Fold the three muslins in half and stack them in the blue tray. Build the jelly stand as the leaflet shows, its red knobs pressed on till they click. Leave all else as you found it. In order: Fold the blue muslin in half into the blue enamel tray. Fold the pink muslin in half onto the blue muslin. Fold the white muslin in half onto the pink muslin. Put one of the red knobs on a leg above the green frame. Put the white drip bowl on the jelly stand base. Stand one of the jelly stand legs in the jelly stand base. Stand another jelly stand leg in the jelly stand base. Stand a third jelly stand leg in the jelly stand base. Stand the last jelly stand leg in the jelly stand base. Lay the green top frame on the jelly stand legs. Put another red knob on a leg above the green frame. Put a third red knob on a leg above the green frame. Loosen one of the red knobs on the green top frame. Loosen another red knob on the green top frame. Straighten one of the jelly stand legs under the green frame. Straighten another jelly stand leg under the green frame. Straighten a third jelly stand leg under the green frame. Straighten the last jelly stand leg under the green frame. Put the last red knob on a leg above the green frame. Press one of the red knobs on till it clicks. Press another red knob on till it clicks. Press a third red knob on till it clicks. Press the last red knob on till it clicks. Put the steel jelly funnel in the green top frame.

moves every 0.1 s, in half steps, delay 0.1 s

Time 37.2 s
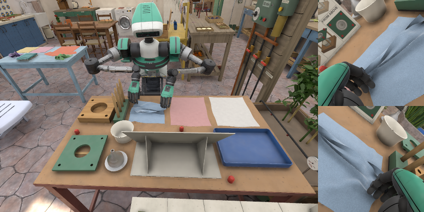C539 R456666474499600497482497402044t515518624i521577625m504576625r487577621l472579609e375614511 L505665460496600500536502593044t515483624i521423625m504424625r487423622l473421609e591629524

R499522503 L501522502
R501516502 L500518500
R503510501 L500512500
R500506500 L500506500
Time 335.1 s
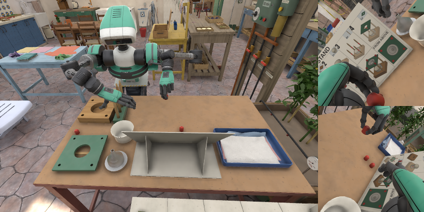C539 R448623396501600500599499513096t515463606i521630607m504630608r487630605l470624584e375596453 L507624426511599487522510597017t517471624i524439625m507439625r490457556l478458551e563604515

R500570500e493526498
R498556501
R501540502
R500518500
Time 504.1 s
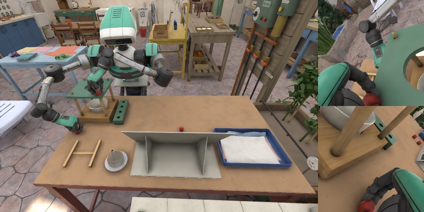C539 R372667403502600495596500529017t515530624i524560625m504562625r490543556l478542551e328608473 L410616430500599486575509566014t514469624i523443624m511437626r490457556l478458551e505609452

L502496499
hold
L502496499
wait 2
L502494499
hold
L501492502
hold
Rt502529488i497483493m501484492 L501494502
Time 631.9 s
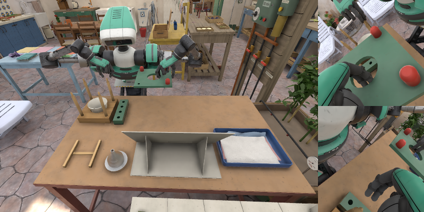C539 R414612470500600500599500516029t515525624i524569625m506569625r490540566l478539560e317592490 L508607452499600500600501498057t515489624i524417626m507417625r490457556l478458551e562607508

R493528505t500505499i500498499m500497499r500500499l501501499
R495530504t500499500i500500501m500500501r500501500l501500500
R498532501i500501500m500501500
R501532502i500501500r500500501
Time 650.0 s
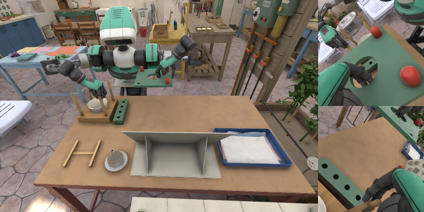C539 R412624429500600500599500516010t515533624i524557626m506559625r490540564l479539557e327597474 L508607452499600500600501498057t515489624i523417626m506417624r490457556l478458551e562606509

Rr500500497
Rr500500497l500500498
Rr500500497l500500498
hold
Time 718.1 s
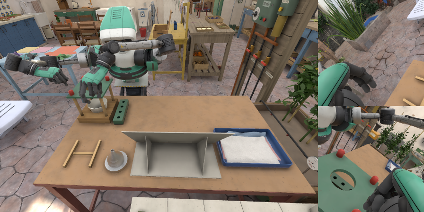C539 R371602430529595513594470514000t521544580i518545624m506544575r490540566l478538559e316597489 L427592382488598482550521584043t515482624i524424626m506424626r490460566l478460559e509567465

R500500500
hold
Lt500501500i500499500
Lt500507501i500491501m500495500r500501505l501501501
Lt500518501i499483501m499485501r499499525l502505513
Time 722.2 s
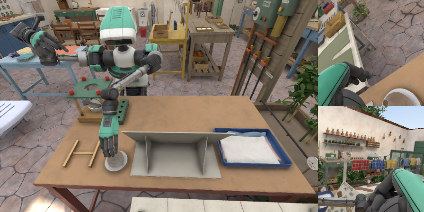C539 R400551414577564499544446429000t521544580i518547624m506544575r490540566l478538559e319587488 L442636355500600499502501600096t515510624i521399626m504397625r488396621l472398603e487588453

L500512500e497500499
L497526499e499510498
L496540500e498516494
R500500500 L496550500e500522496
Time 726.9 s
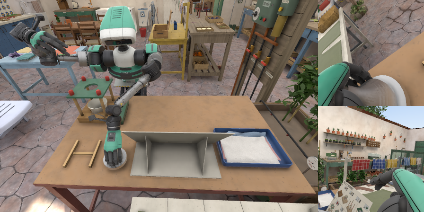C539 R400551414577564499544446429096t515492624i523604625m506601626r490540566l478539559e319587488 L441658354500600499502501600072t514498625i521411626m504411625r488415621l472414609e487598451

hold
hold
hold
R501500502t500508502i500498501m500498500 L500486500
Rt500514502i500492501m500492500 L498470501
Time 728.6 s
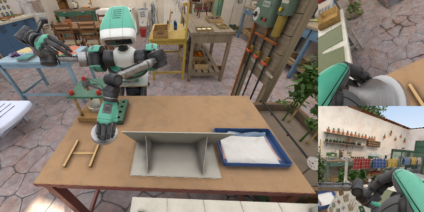C539 R401555416577564499544446429030t515525625i524569626m506570625r490540566l478539559e317589490 L436620364473596506499493600072t515498625i521411626m504411625r488416622l472414609e498581456

R502504506t500505499i500497499m500497499r500500499 L496452534510498531500
R501504504t500499500i500499500m500499500r500500501 L497458531509496529500
R501504504 L499462530509496529500
R501506504i500501501 L496462529510496531500t499484500
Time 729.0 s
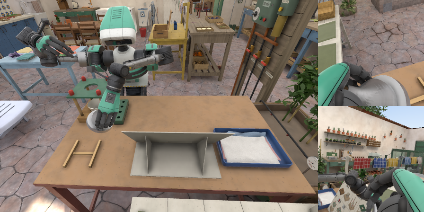C539 R402556417577564499545446429024t515528624i524567625m506567625r490540566l478539559e317590491 L434608372451587511498486599072t515498625i521411626m504411625r488416622l472414609e509579459

R502506506 L498466529508496531500
R501504504 L497468527508496531500
R501504504 L499470526508498531500
R501504504 L499470526509498529500
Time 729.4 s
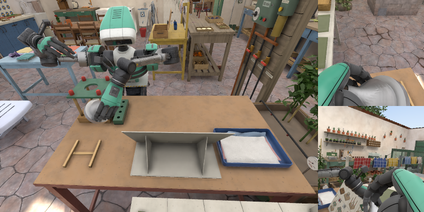C539 R402558418577564499544446429026t515527624i524567626m506567625r490540567l478539559e316591492 L433601378434573515499480598072t514498625i521411626m504411625r488416622l472414609e518581461

R501504504 L497472527509496529500e536508516
R501504504e497496508 L497474527509496529500e534508517
R502504506 L499478526510496531500e536512516
R502504506 L499478526508496531500
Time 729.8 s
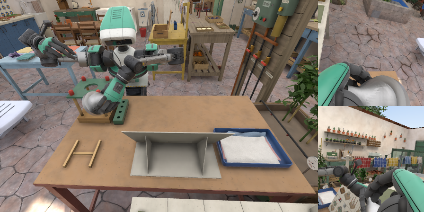C539 R402559419577564499544446429026t515527624i524567626m506567625r490540567l478539559e316591493 L432596382422560516501475597072t514498625i521411626m504411625r488416622l472414609e523582463

R501504504 L499480526508496531500t501484501
R501504502 L499480526507498529500
R501504504 L499482526509498529500
R502504506 L499482526509496529500
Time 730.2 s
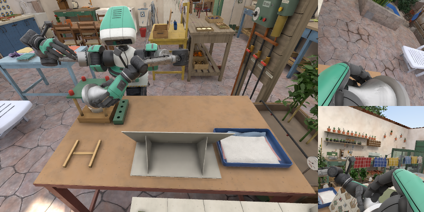C539 R403560419577564499544446429026t515527624i524567626m506567625r490540567l478539559e315591494 L431591388409538517505469595072t514498625i521412626m504411625r488416622l472414609e532587467

R502504506 L500484528510496531500
R502504506 L502486527508496531500
R501506504 L502486527508498531500
R501506504 L501488525507498529500
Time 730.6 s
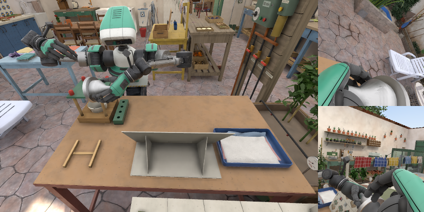C539 R403561420577564499544446429026t515527624i524567626m506567625r490540567l478539559e315591494 L431587394403517516509465593072t514498625i521412626m504411625r488416622l472414609e538592470

R501506504 L499488526509496529500
R502506506 L499488526509496529500
R502506506 L500488528508496531500e522520517
R502508506 L502490527508496531500t502484500e519518516
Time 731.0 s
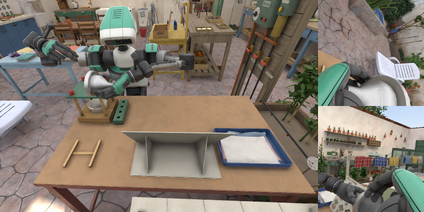C539 R403562421577564499544446429026t515527624i524567626m506567625r490540567l478539559e314592495 L431583399401496514515462591072t514498625i521412626m504411625r488416622l472414609e542596473

R502508506 L501492525507496529500
R502506506 L499490526509498529500
R502506506 L499490526509498529500
R502508506 L500492528507496529500
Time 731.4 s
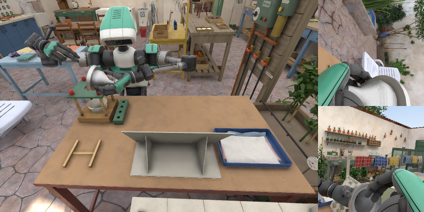C539 R404564422577564499544446429026t515527624i524567626m506567625r490540567l478539559e314593496 L431581404404475511521460589072t515498625i521411626m504411625r488416622l472414609e545600476

R502508506 L499494526508496531500
R502508506 L497494527508496531500
R502508506 L497494527507496529500
R502508506 L497494527507496529500
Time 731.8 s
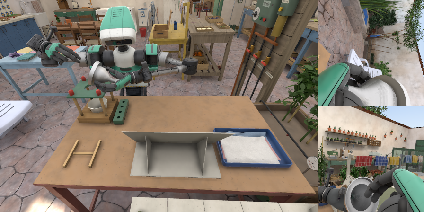C539 R404566423577564499544446429026t515527624i524567626m506567625r490540567l478539559e313594497 L431579409411454506527460588072t515498625i521411626m504411625r488416622l472414609e547607478

R502506506 L499498524508498527500
R502506506 L500498522507498523500
L499498515505498518500
R501502504 L498498511503498514500t500484500
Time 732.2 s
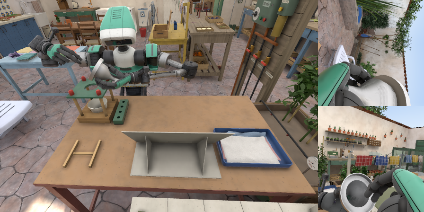C539 R405567424577564499544446429026t515527624i524567626m506567625r490540567l478539559e312594498 L432578413421439501532461586072t515498625i521411626m504411625r488416622l472414609e547613478

L498498507
hold
R500500500
hold
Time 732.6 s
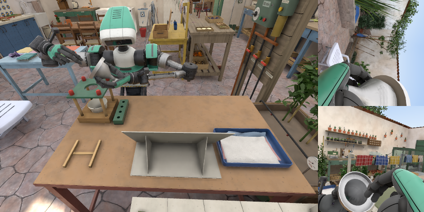C539 R405567424577564499544446429026t515527624i524567626m506567625r490540567l478539559e312594498 L432577414423436500533461586072t515498625i521411626m504411625r488416621l472414609e547614478

hold
R507504502499502498500t500501500i500498499r500500499
R516510502496504495500t501507499i499495499m500498500r500500498l501500499
R527518504493508492500t500501500i500498500m501500500r500500499l501500500
R534524506492510490500t500506498i500496499m500497499r500500499l500500499
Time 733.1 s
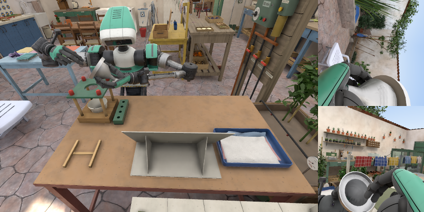C539 R408569424578562495541443429020t516530624i523564625m506566625r490540565l479539559e312595499 L432578414423436500533461586072t515498625i521411626m504411625r488416622l472414609e547614478

R539526506492510490500t499498500i500501500m500499500r500500501l500500501
R536524505494510490500t500498501 Lt499484501
R530520506495508491500
R523516504495506493500
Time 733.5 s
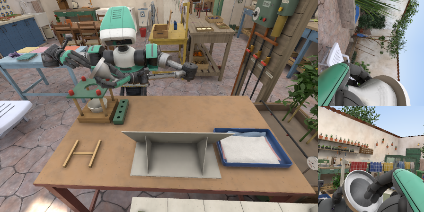C539 R415574425582556487532437429021t515529624i523565625m506565625r490540566l479539560e311597501 L432578414423436500533461586072t514498625i521411626m504411625r488416621l472414609e547614478

R512508504496504495500
hold
hold
hold
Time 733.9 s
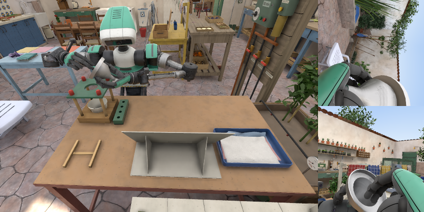C539 R417575425583554485529435430022t515529625i523565625m506565625r490540566l479539560e311597501 L432577414423436500533461586072t514498625i521411626m504411625r488416621l472414609e547614478

R502502499t500502499
R506504500t500508498i500498499m500498499r500500499l500500499
R509508501t500502500i500501500m500500501l501500500
R511510500t500506499i500498500m500498500l500500499
R511510500t501510497i500495499m500495498r500500497l500500497 Lt501483500
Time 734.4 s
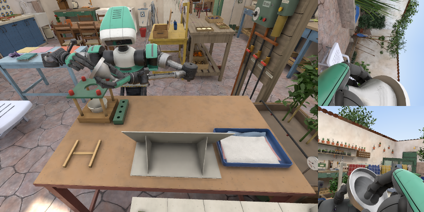C539 R418577425583554485530435430016t515533624i523564625m506565625r490540566l479539559e311597501 L432578414423436500533461586072t514498625i521411626m504411625r488416621l472414609e547614478

R511510500t500497501i500500501m500499500r500500501l500500501
R509508501i500501501r500500501l500500501
R507506502501500497500r500500502 Lr500502500
Re501496504
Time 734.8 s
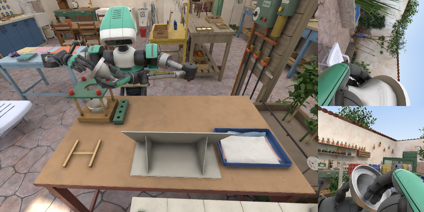C539 R420578425583554485529435430017t515531624i523563626m506563625r490540566l478539559e311597500 L432578414423436500533461586072t514498625i521411626m504411625r488416622l472414609e547614478

R502500499500500500500
R500498500
hold
hold
R501500502t500506500i500495500m500495500
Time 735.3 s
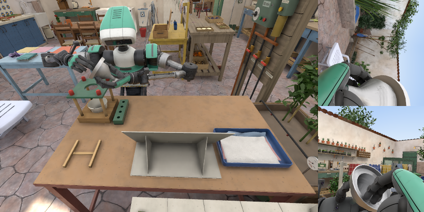C539 R420578425583554485529435430018t515530625i523563626m506563625r490540566l478539559e311596500 L432578414423436500533461586072t514498625i521411626m504411625r488416622l472414609e547614478

R503502501
Rt500506500i500494500m500495500
Rt500505500i500494500m500495500
Rt500505500i500494500m500495500
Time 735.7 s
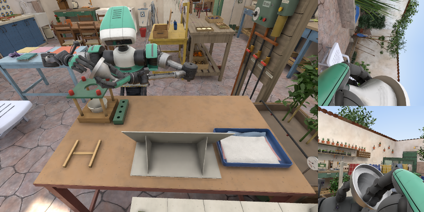C539 R420579425583553485529435430005t515537625i524557626m506557625r490540566l478539559e311596500 L432578414423436500533461586072t514498625i521411626m504411625r488416622l472414609e547614478

Rt500505500i500494500m500495500
Ri500497499
Rt501514495i498492497m499495497r500500499l501500499
Rt503527487i497487493m499490493r500500497l501500497
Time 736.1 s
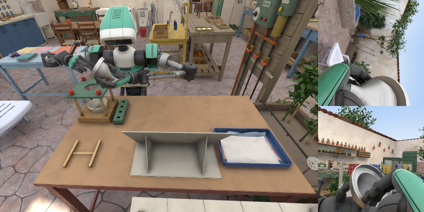C539 R420579425583553485529435430000t515540625i524554626m506554626r490540566l478539559e311596500 L432578414423436500533461586072t514498625i521411626m504411625r488416622l472414609e547614478

Rt504535481i495482491m499485491
Rt504533482r500500497l501500497
Rt504533482i493482492r500500497 Lt502483500r500502500
Rt506535481r500500497l500500498 Lt505483501
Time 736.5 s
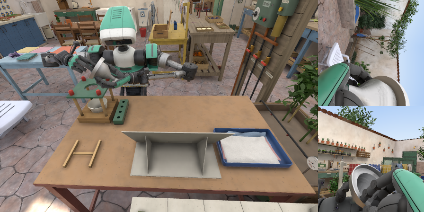C539 R420579425583553485529435429000t514541624i526553625m503553625r490540562l479539556e311596500 L432578414423436500533461586072t513498625i521412626m504411625r488416622l472414609e547614478

Rt506532484i493483492m502486492r500500497l500500498
Rt507532483m502485491r500500497l500500498
Rt506533482i500481491r500501497l500501498
Rm497486492l500501498
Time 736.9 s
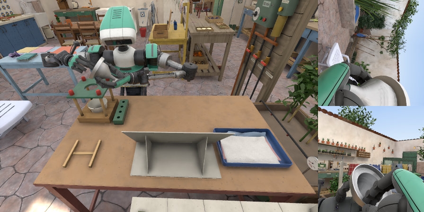C539 R420579425583553485529435430000t517541624i524553626m509552624r490540558l479540553e311596500 L432577414423436500533461586072t515498625i521411626m504411625r488417622l472414609e547614478

Lt501483500r500501500
Rt502534482r500501499l500501499
Rt501518493i498490496m500493496
Rt501500500i501500500m501499500r500500501l500500501
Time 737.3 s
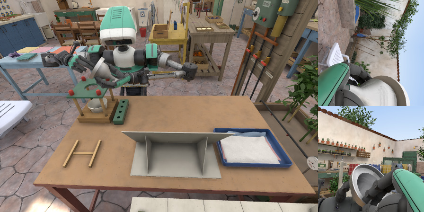C539 R420579425583553485529435430000t516541624i524554626m506553625r490541557l478541551e311596500 L432578414423436500533461586072t515498625i521411626m504411625r487417622l472414609e547614478

R500498500t501499500i500501500m501501500r500499501l500499501
Rt500499500i499501500m501501500
Rt500499499i499502499m501502499
Rt500498499i500502499m501502499
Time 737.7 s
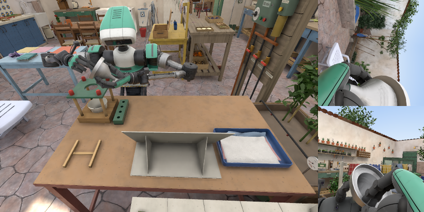C539 R420579425583554485529435430002t517539625i524556626m508555625r491540558l478540552e311596500 L432577414423436500533461586072t515498625i521411626m504411625r487417622l472414609e547614478

Rt500493500i500506500m500507500r500500502l500500502
Rt499494500i500505500m499506500r500500504 Lt500483500
Ri500503500m499503501r500499504l501499505
Rt499499500m499500501r500500502
